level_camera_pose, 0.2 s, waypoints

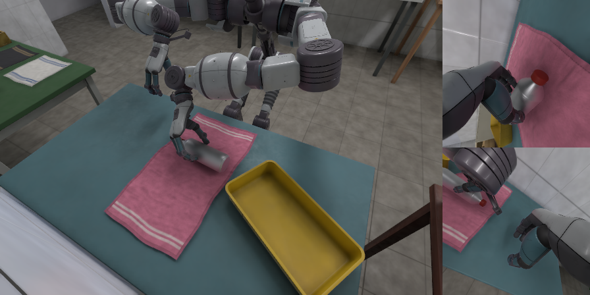R -259 546 802, 0 100 1, -49 1 -87, 50, tips 22 23 153, 30 94 155, 6 93 154. L -102 618 518, 56 76 -32, 48 2 88, 67, tips 18 -14 153, 30 -103 155, 6 -99 153. Base. Camera 676, -2 76 65, 100 3 0
R435637450500600501451501413050t500500500i500500500m500500500 L474654380556576468548502588067t500500500i500500500m500500500 B500500500

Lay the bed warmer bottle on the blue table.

Rt500499500i500500499 L475655379556576468548502588089t507515500i500491500m500488501
